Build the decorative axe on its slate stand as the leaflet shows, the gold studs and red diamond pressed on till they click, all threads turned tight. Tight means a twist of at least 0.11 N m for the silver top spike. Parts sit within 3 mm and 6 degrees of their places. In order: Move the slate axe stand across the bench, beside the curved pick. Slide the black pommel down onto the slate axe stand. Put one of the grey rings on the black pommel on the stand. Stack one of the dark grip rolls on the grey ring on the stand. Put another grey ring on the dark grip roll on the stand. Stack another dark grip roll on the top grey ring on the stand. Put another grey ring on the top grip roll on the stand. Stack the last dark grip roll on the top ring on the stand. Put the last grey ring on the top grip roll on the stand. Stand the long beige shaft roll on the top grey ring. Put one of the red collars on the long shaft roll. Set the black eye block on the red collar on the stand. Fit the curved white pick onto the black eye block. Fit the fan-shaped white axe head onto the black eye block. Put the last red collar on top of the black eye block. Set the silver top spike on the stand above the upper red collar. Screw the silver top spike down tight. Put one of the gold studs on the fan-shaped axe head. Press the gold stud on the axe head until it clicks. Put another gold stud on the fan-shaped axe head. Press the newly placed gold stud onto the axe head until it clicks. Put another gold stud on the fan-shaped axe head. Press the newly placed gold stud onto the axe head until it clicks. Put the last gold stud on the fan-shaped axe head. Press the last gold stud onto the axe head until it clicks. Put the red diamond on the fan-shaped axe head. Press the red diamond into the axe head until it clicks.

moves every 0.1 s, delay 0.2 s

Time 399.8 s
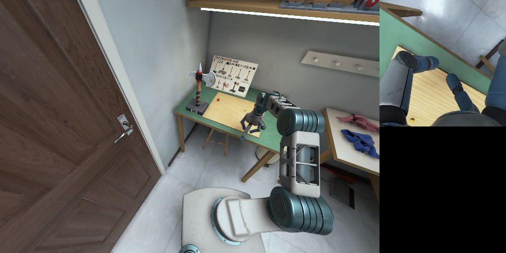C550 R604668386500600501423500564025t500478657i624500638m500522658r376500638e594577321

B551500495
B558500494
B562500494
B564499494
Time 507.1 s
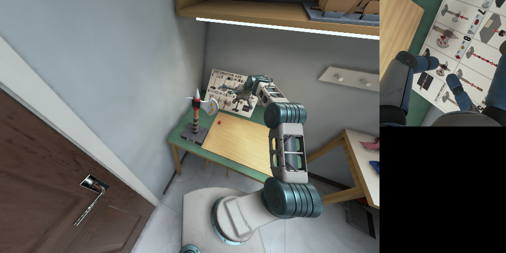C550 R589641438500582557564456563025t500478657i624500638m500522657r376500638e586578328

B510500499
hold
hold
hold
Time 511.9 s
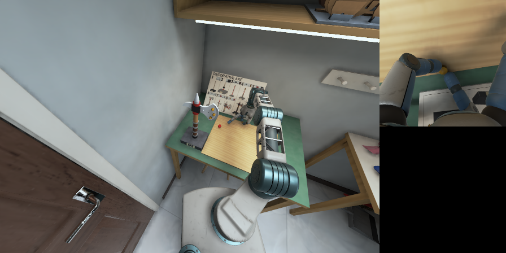C550 R610684418500600500484500599013t500484656i619500642m500516657r381500642e592602350

hold
hold
R500501500
Ri499500501r499500499
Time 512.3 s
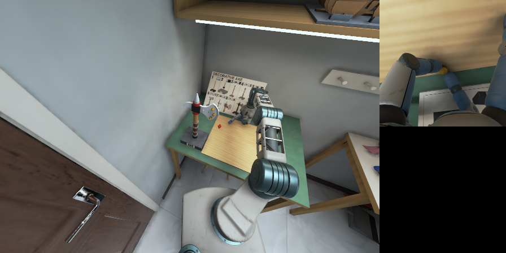C550 R610684418500600500485500599013t500484656i613500646m500516657r387500647e592602350

R499499500
R499498500
R500496500i499500501r501500501
R500494500m500497499r503500502
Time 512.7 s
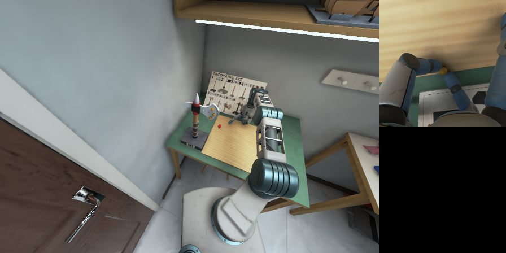C550 R609684418500600500484500599013t500484656i612500647m500516656r386500646e592602350

R500494500m500499500r502500501
R500496500r499500499
R501498499r501500500
Rr501500500
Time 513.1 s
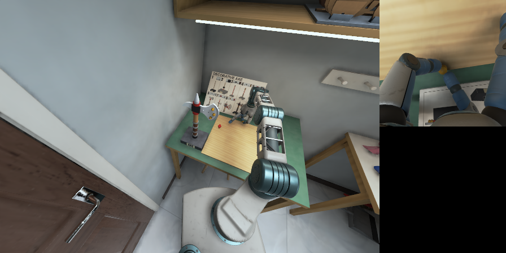C550 R609682418500600500484500599012t500484656i611500648m500515656r388500648e592601350

Rm500498499
hold
R499500501t500498501i513500490m500502501r487500490
Rt500500501i509500493m500499500r490500493
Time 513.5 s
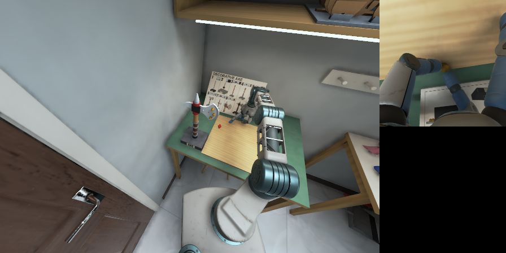C550 R610682418500600500484500599010t500484656i611500648m500513656r389500648e592601350

Rt500501500i504500497r496500497
Ri496500503r504500503
Rt500502501i504500496m500500502r496500497
Rt500501500i504500497m500499500r496500497
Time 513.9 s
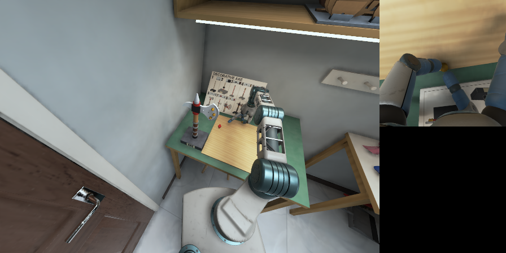C550 R610682418500600500484500599009t500485656i618500643m500513656r382500643e592601350

Rt500501499i501500500m500498499r499500500
R499499500t500491500i503500497m500510500r497500497
R499499501m500511501
R499500501500499499500
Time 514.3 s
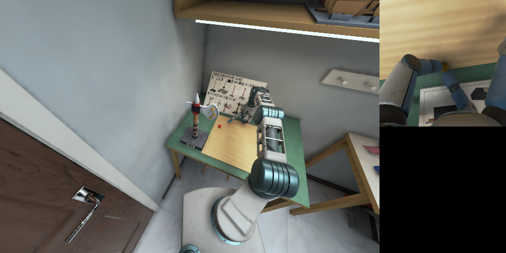C550 R609681418500600500484500599010t500485656i621500641m500513656r379500641e592601350

R499504500
R500506499500500500500e501505498
R501506497e503505498
R501504495
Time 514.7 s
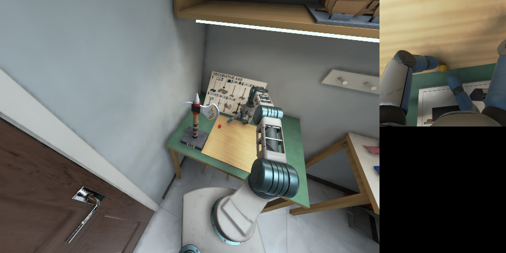C550 R609683418501600500484500599028t500477657i624500638m500523657r376500638e592602350

R500501493
R501499492
R502500492
R501500493
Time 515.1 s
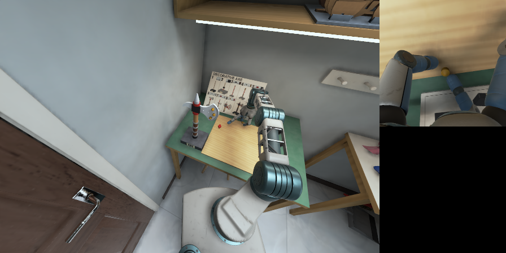C550 R610684416500600500484500599028t500477657i624500638m500523657r376500638e593601348

R501500494
R500500496
R501500497
hold
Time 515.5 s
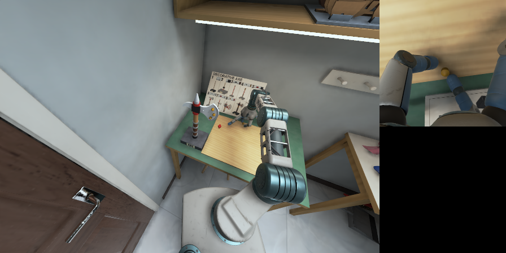C550 R610684413500600500484500599028t500477657i624500638m500523657r376500638e594599345

hold
hold
R499500504t500501499m500498499
R499500506t500502499i498500502m500496498r503500502
R499500505t500501500i500500499m500498499r501500500
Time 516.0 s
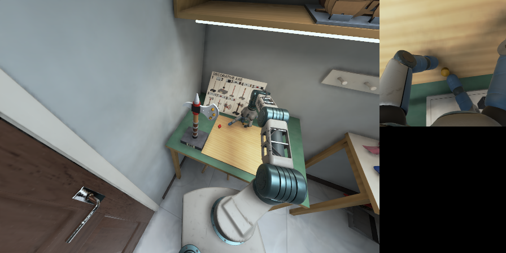C550 R610684413500600500484500599028t500477657i624500638m500523657r376500638e593599346

Rt500501500i498500502m500497499r503500502
R500502500501500500500t500501500i497500503r504500504
R500504500i495500504r503500503
R500504500r504500504
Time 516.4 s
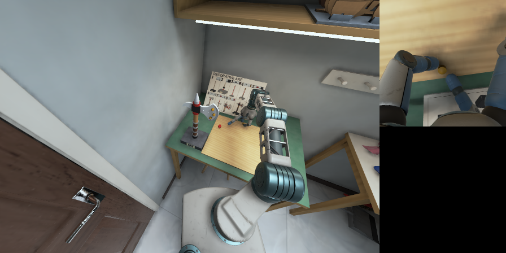C550 R610684414500600500484500599023t500478657i623500639m500520656r378500640e593600347

Ri497500503r505500504
Ri495500504r502500502
Ri494500504
Ri497500502r501500501
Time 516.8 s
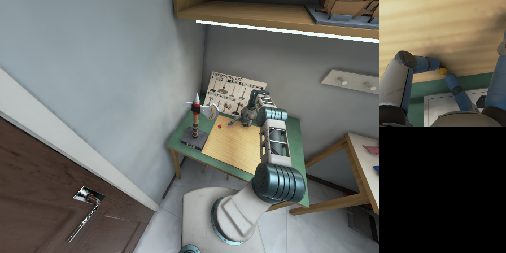C550 R610684414500600500484500599021t500479656i618500643m500519656r383500644e593600347

Ri498500501r501500500
Ri498500501
Rr499500499
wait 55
R500502501
R500501501
R500500501
hold
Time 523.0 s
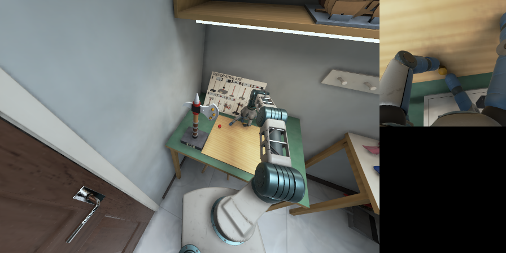C550 R610684414500600500484500599021t500479656i611500648m500519656r383500644e593600347

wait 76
R500499500
R500496500i502500499r499500499
R500489500t500497500i507500495m500503501r496500497
R500485500t500495501i509500493m500506502r494500495
R500489500i510500492m500507502r494500494
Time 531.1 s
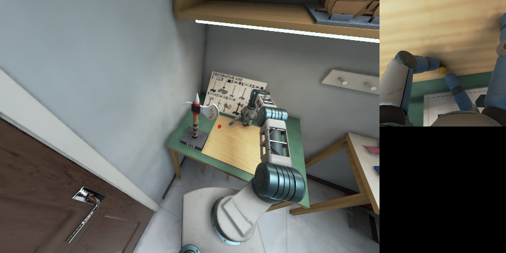C550 R610683414500600501484499599021t500479656i612500647m500519656r383500644e593599346

hold
Ri505500496
hold
hold
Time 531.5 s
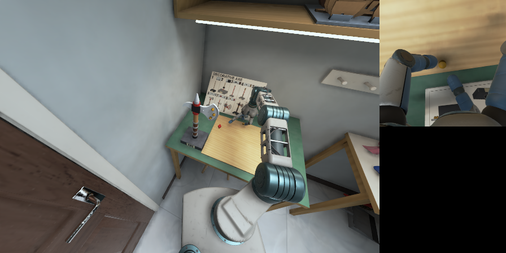C550 R610679414500600501484499599032t500474657i623500639m500526657r376500638e593597346

R500495500t500501500m500498499
R500490500t500503499i497500503m500495498r502500502
R500488500499500500500t500501500i499500500m500498500r500500499
R500489500t500502499i498500502m500496499r502500502
R500493500i497500503r503500503
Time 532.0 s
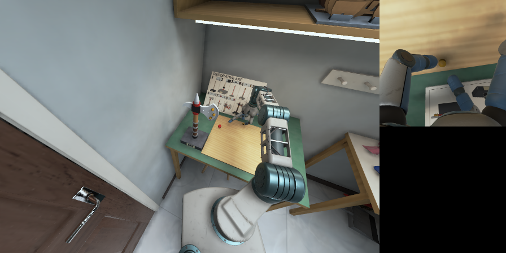C550 R610677415500600501484499599029t500476657i623500639m500523656r377500639e593596346

Rt500501500i501500499m500499500r499500499
Rt500501500i499500501m500498499r501500501
Rt500501500i498500501r502500501
Rt500499500i502500498m500500501r498500498
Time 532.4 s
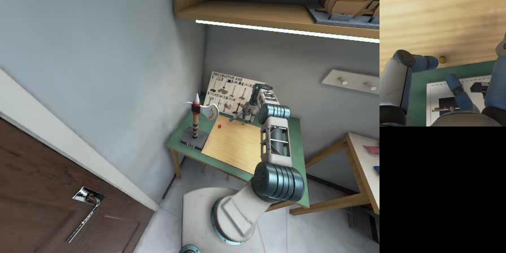C550 R610674414500600500484500599026t500477657i622500640m500521656r378500640e593595346

R500505500t500501500i499500500m500498500r501500500e501507499
R500513500i496500504r504500504
R501519500t500501501i502500498m500501501r498500498
R500522501t500501500i501500499m500498500r499500499
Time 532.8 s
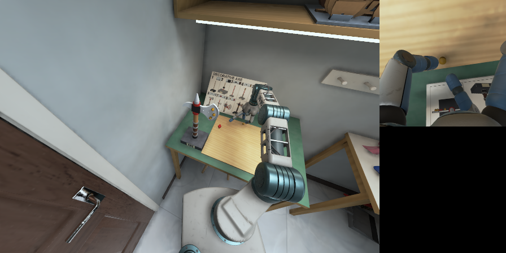C550 R610677414500600500484500599023t500478657i621500641m500520656r379500641e593597346

R500519501t500499501i504500496m500502501r496500496
R500513500t500500501
R500506500
Rt500504501m500497501
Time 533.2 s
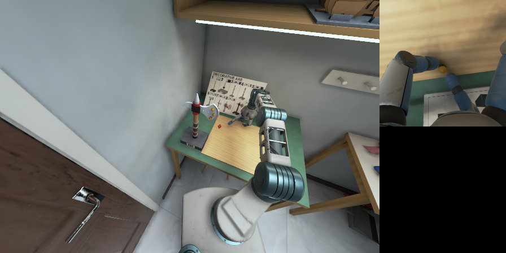C550 R610684415500600500484500599023t500478657i623500639m500520657r377500639e593601347

R500505500t500504500
Rt500505500m500496500
R500505501t500506500m500495500
Rt500502499i499500501m500496499r501500501
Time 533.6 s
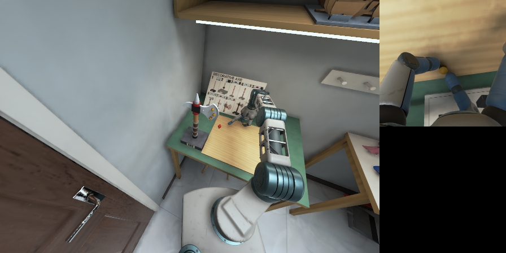C550 R610684415500600500484500599017t500482657i624500638m500518657r376500638e593601347

Rt500503499i497500503m500495498r503500503
Rt500503499i496500504m500495498r504500504
Rt500503499i495500505r506500505
Ri493500505r507500505
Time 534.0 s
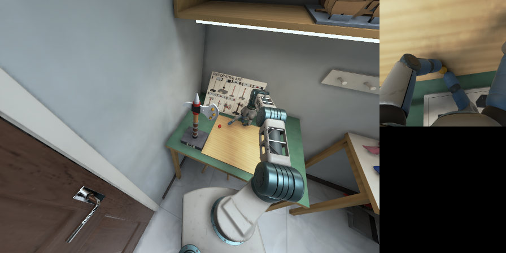C550 R610684415500600500484500599011t500485657i622500640m500515657r378500640e593601347

Ri495500504r506500505
Rr506500504
Ri496500503r504500503
hold
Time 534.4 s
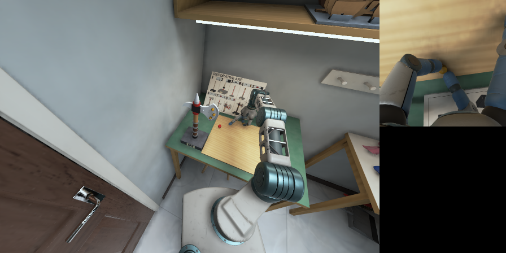C550 R610684415500600500484500599011t500485657i616500645m500514657r385500646e593601347

R500503500
R500502500
R500501500
R500499500
R500496500
R500495500
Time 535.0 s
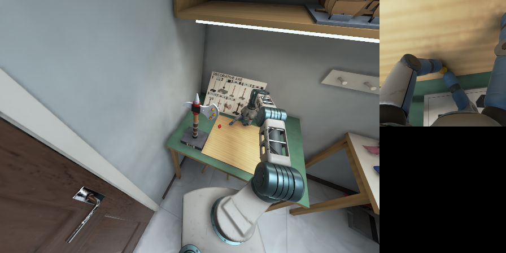C550 R610684415500600500484500599011t500485657i612500647m500514657r388500647e593600347

R500495499
R500497500
R500498500
hold
